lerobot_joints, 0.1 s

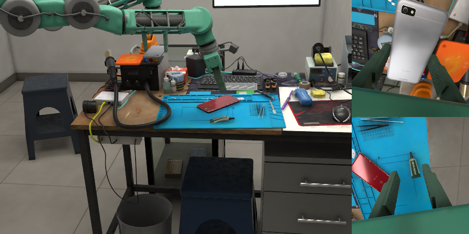R joints -37 52 22 8 151 78 1, 603 178 126, 29 8 -95, 26 -97 0, 43. L joints 32 -64 96 73 48 -132 -71, 296 420 178, 1 0 -100, -100 -5 -1, 71. Torso joints 314. Base. Camera 859 -1281 707, -25 87 -42, 96 26 -5
{"right_j1.pos": -36.5, "right_j2.pos": 52.4, "right_j3.pos": 22.4, "right_j4.pos": 7.9, "right_j5.pos": 151.1, "right_j6.pos": 78.1, "right_j7.pos": 1.4, "right_grip.pos": 41, "left_j1.pos": 31.9, "left_j2.pos": -63.7, "left_j3.pos": 96.0, "left_j4.pos": 72.7, "left_j5.pos": 48.4, "left_j6.pos": -132.0, "left_j7.pos": -70.7, "left_grip.pos": 68, "t1.pos": 314.3, "forward.pos": 0.0, "left.pos": 0.0, "turn_left.pos": 0.0}

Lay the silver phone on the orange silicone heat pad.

{"right_j1.pos": -36.5, "right_j2.pos": 52.6, "right_j3.pos": 22.1, "right_j4.pos": 7.9, "right_j5.pos": 151.0, "right_j6.pos": 78.0, "right_j7.pos": 1.5, "right_grip.pos": 41, "left_j1.pos": 35.8, "left_j2.pos": -67.8, "left_j3.pos": 93.2, "left_j4.pos": 80.1, "left_j5.pos": 49.6, "left_j6.pos": -133.3, "left_j7.pos": -67.7, "left_grip.pos": 60, "t1.pos": 314.3, "forward.pos": -0.1, "left.pos": 0.0, "turn_left.pos": 0.0}
